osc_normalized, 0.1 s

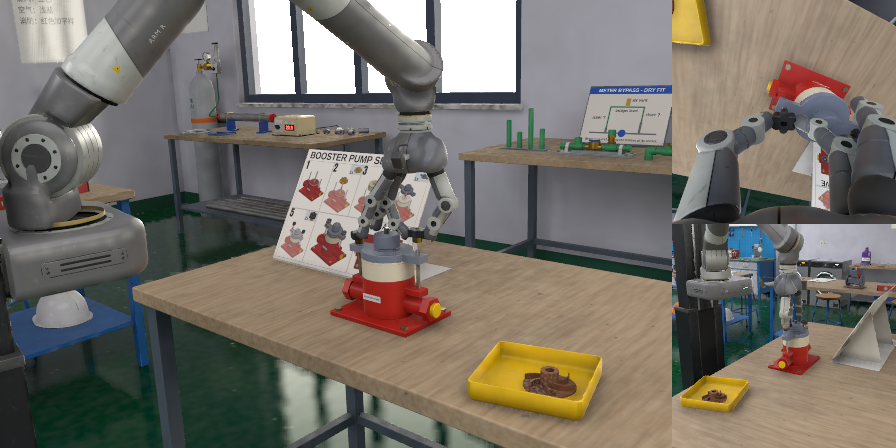R 629 -156 185, 0 0 -100, -46 89 0, 25, tips 0 -25 176, 30 95 176, 0 23 178, -30 95 176. Base. Camera -169 -1080 484, 54 81 -23, 82 -57 -5

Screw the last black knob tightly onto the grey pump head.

[0.000, 0.000, 0.000, 0.000, 0.000, 0.000, 0.87, 0.000, 0.000, 0.000, 0.000, 0.000, 0.000, 0.000, 0.000, 0.000, 0.000, 0.000, 0.000, 0.000, 0.000, 0.000]
